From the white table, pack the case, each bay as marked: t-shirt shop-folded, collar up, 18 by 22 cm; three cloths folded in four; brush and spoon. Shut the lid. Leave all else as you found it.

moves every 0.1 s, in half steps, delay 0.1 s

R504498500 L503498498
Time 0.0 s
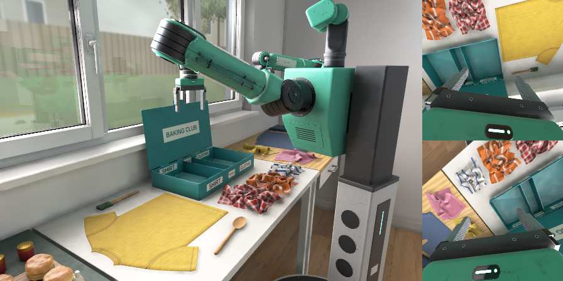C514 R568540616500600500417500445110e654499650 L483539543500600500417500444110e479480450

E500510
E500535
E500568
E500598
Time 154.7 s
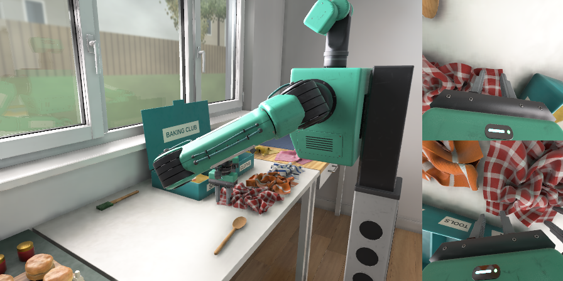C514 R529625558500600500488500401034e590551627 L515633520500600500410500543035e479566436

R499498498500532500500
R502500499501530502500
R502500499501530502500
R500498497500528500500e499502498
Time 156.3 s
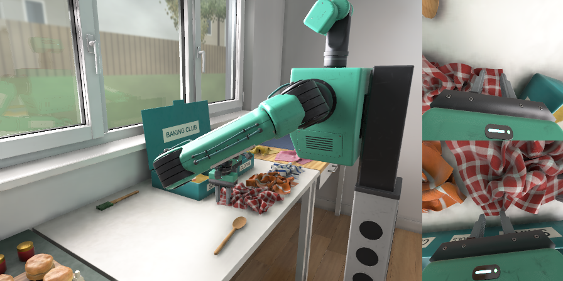C514 R529628557500600500448500414034e590556625 L515633520500600500410500543035e479565436

R502506499
hold
R502500499
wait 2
R503502500
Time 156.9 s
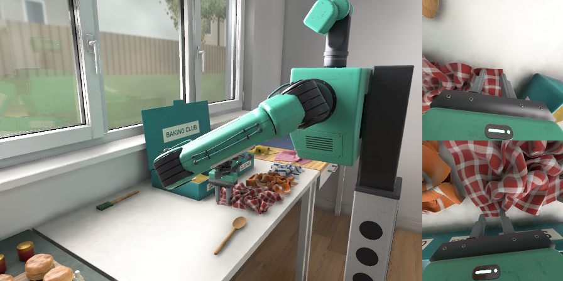C514 R529630557500600500448500414034e590557625 L515633520500600500410500543035e479565436

R502506499498502501497
R502512499
R502514499
R502512499
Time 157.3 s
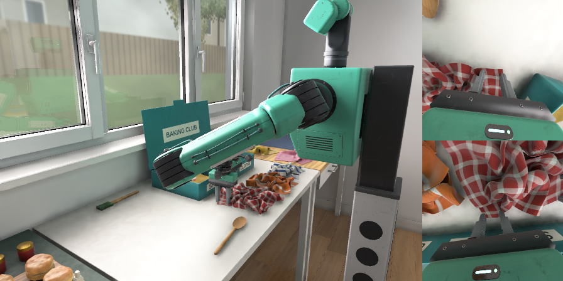C514 R529632557500600499448500415031e591559624 L515633520500600500410500543035e479565436

R499506498
R502502499
R502500499
hold
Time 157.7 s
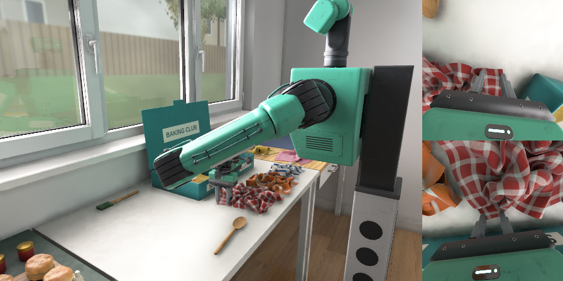C514 R528633557500600500448500415031e591559624 L515633520500600500410500543035e479565436

hold
hold
R503500500 L502502499
R503504500 L502504499
R502504499 L503504500
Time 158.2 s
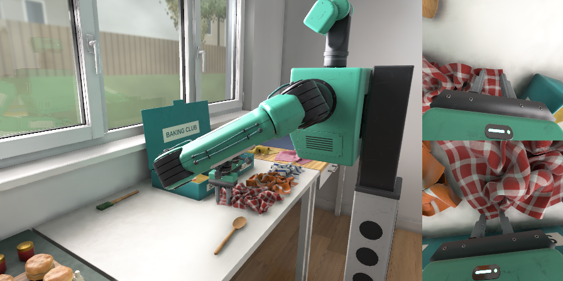C514 R528634557500600499448499415032e591559624 L515634519500600500410500543035e479566436

R502506499 L503504500500500500497
L500504500
R503504500 L500506500
hold
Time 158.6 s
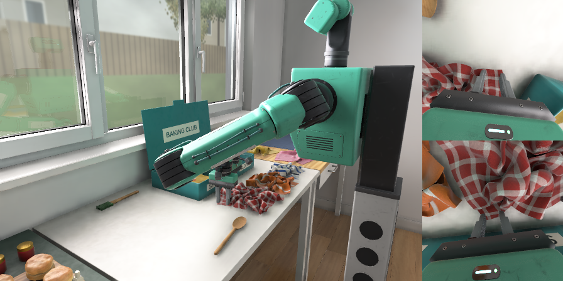C514 R528634557500600499448499415031e591559624 L516634520500600500410500543032e479566436

L500504500
hold
R503504500500500500496 L500504500500500500497
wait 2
R503504500 L502502499
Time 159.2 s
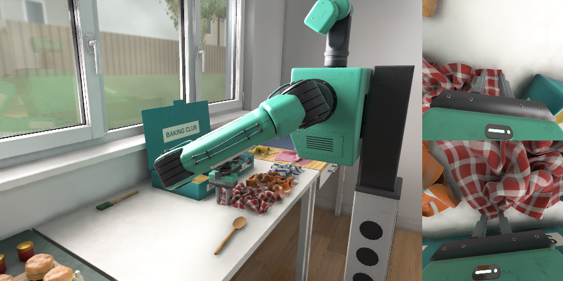C514 R528634557499600499448499415028e591560624 L515634520500600500410500543029e479566436

R503504500503500500495 L502504499500500500495
hold
R503506500502500499496 L502504499500500500496
hold
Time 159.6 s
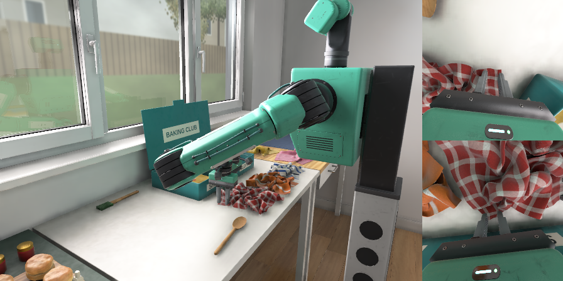C514 R528634557499600499448499415019e591560624 L515634520500600500410500543022e479566436

R504504502502500499495 L502504499500500500495
hold
R504504502500500500496 L502504499500500500495
hold
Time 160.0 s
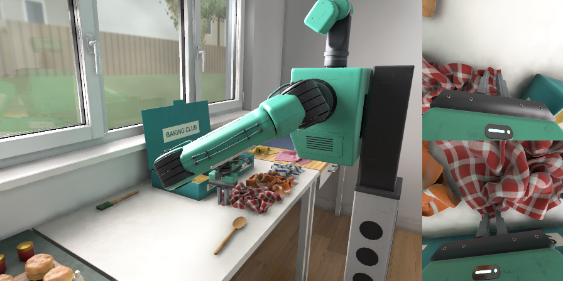C514 R528634557499600500448499415011e591560624 L516634520500600500410500543013e479566436

R504504502502500499497 L502504499498500501496
R503506500
R503506500502500499497 L500504500500500500497
hold
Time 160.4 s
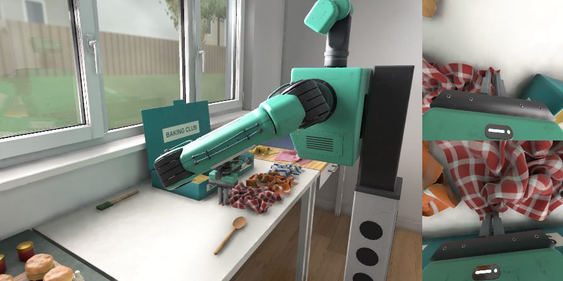C514 R528634557500600500448499415000e591560624 L516634520500600500410500543004e479566436

R504504502500500500507 L500504497500500500504
hold
hold
hold
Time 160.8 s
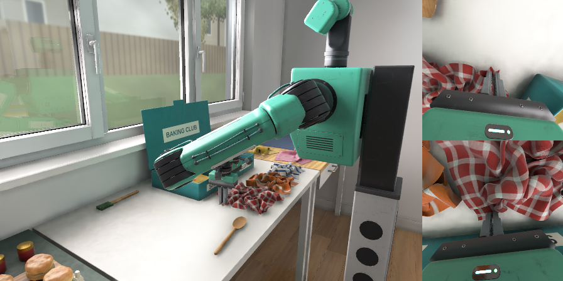C514 R528634557499600499448499415004e591560624 L516634520500600500410500543006e479566436

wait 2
R503506500
hold
L500504500500498500497
R503504500
R503504500502500499495 L502506499
hold
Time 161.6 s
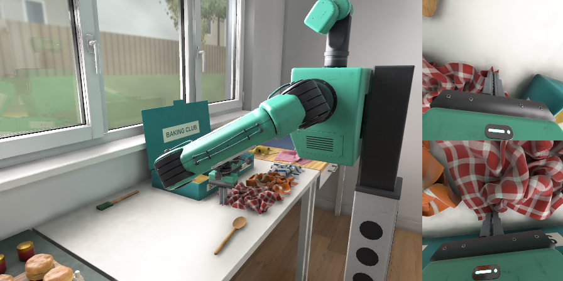C514 R528634557499600499448499415004e591560624 L515634520500600500410500543002e479566436

L502504499
R503506500
hold
R503504500
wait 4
R503506500
hold
hold
R503504500
hold
hold
hold
R503506500
hold
R503504500
hold
hold
R503506500
hold
R503504500
hold
L502506499
hold
R503506500 L502504499
hold
hold
R503504500
hold
hold
hold
R503506500
hold
hold
R503504500
hold
hold
hold
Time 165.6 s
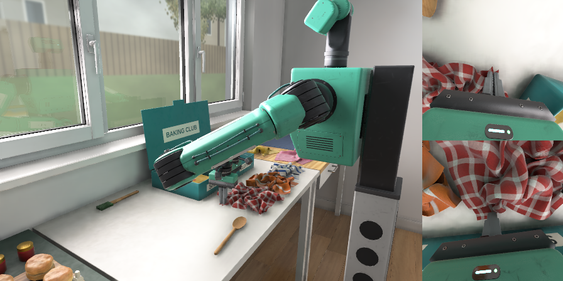C514 R528634557500600500448500415000e591560624 L516634520500600500410500543002e479566436

R503506500
hold
hold
R503504500
L502506499
hold
R503506500 L502504499
hold
hold
R503504500
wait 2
L497494495500502500500
L489488488500506500500
L483482483500510500500
L479478478500510500500
